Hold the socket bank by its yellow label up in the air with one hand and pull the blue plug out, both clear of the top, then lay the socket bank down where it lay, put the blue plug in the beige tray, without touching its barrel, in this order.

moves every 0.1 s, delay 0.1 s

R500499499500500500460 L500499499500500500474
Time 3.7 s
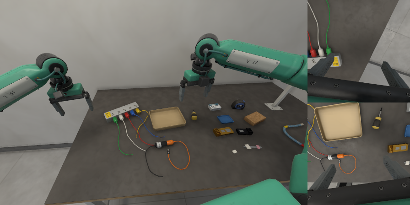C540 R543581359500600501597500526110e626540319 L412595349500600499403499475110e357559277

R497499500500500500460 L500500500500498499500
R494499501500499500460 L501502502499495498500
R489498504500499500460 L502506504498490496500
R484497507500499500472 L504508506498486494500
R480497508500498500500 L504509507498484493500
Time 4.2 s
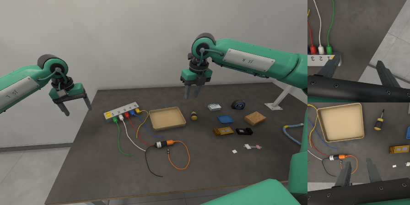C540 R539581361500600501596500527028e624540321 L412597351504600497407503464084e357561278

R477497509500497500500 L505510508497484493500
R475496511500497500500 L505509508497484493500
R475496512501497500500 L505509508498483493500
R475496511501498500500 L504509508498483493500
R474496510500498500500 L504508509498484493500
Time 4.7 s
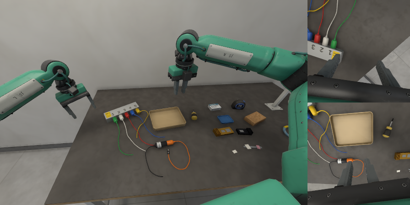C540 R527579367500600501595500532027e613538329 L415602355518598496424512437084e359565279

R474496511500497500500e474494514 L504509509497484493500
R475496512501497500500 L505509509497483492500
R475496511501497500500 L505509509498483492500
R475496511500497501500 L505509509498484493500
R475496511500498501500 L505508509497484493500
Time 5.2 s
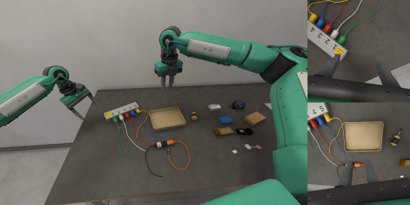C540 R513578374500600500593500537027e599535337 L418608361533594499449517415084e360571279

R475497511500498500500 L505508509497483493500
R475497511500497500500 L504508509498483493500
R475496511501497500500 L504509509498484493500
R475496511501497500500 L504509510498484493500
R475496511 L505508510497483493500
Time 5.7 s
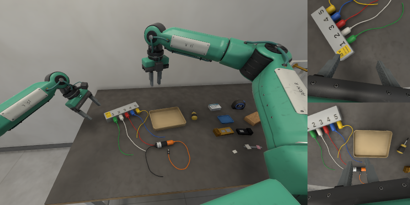C540 R499576380500600500591500541027e585534342 L420613367544590506480516403084e361576278

R475497512500498500500 L504508510497483493500
R475496512500497500500 L504508510498484493500
R475496511501497501500 L504509510498484493500
R475496511501497501500e470496502 L504508510498483493500
R476496511501497500500 L504508510497483493500
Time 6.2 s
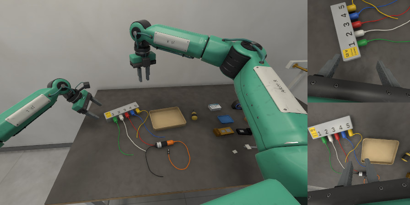C540 R485574387500600500589500545027e569533345 L422618373552584517513511402084e362581277

R476496511501497500500 L504508510497483493500
R479497509500498500500 L504508510498484493500
R483498508500498500500 L504508510498484493500
R487498506 L503506509498487494500
R492498504 L503504506499491496500
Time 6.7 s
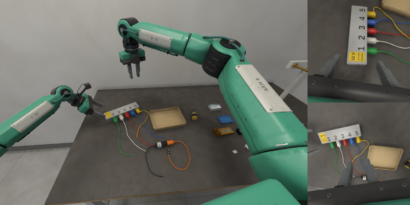C540 R473573393500600500587500550027e554532345 L424624379556578529544502410084e362586275

R496498501 L502501503500494498500
hold
hold
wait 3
R502498499
L502498498
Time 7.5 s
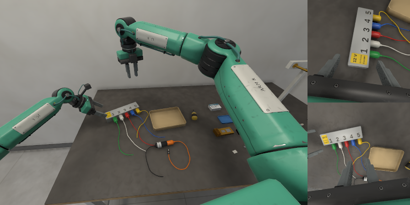C540 R471573394500600500587500550027e550532345 L424625380556576532550500413084e362588275

R502498498
L501499499
hold
hold
L501503499
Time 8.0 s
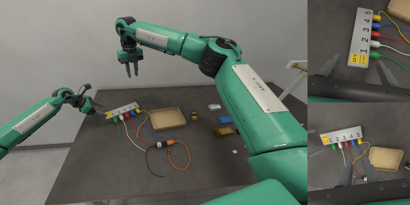C540 R471572394500600500587500550027e550531345 L425624380556576532550500413084e362588275

L502509499
L504517499
L506523500
L507525502500499500500
L508523503
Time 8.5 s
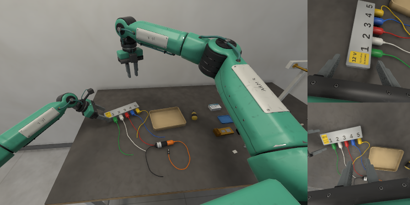C540 R471572394500600500587500550027e550532345 L426633380556577532550500414084e364591275

L507518503
L505513501
L504507500
L502502500
hold
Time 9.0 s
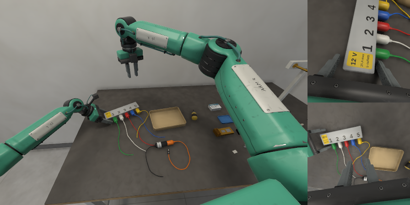C540 R471572394500600500587500550027e550532345 L429641382555577533551500414084e367595276

hold
L500499499500500500460
L500499499500500500460
L501499499500500500460
L501499499500500500460
L501499499500500500490
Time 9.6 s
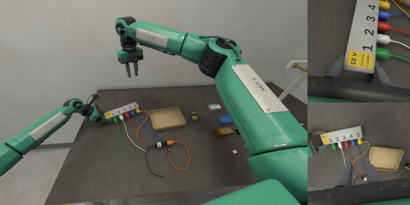C540 R471572394500600500587500550027e550531345 L428641382556577533551500414060e367595276

L501499499500500500490
L501499499500500500490
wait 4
R500501499 L501491499
R499504498500499501500 L501481499
R498506497 L501467500
R497507496 L501458499
R495510495 L502452499
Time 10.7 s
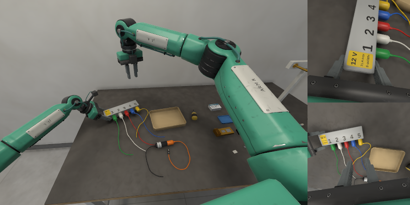C540 R471574393500600500586500550027e550532345 L428635381555577532551500414060e366592276

R494512495500500501500 L502451499e496478507
R494512496 L501450500
R495511496 L502450500
R495509496 L503454500
R496507496 L503459501
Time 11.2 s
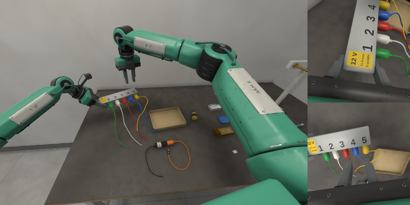C540 R467581392499600500586501550027e549536346 L429609382555577532551500414060e363580279

R498505497499499501500 L503469501
R499504498 L502479501
L501489501
hold
hold
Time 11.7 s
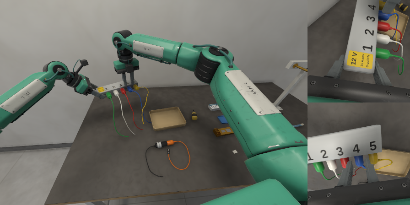C540 R465584391498600499586502551027e548538346 L429595383555577532551500414060e364574282

hold
hold
hold
hold
hold
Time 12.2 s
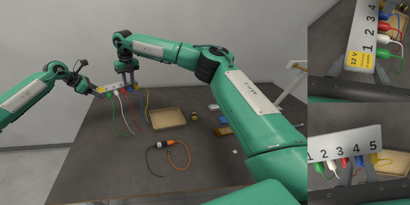C540 R465584391498600499586502551027e548538346 L429595383555577532551500414060e364574282

hold
hold
hold
hold
hold
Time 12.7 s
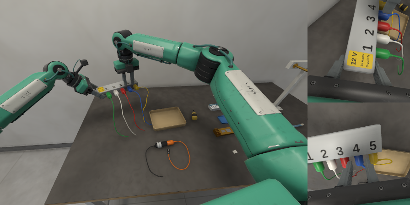C540 R465584391498600499586502551027e548538346 L429595383555577532551500414060e364574282

hold
hold
hold
hold
hold
